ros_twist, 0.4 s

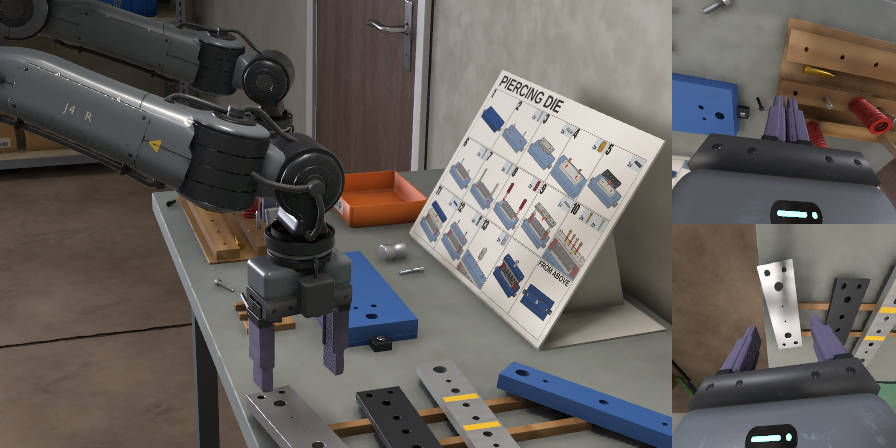R 185 -323 94, -1 0 -100, 98 19 -1, 70. L 283 198 71, 1 0 -100, 0 100 0, 6. Base. Camera -58 -1219 605, 28 89 -35, 96 -29 1

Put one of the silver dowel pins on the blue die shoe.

right_twist: {linear: {x: 0.000, y: 0.000, z: 0.000}, angular: {x: 0.00, y: 0.00, z: 0.00}}
right_gripper: {position: 0.070}
left_twist: {linear: {x: 0.065, y: -0.235, z: 0.022}, angular: {x: 0.00, y: 0.00, z: 0.00}}
left_gripper: {position: 0.000}
cmd_vel: {linear: {x: 0.000, y: 0.000}, angular: {z: 0.000}}
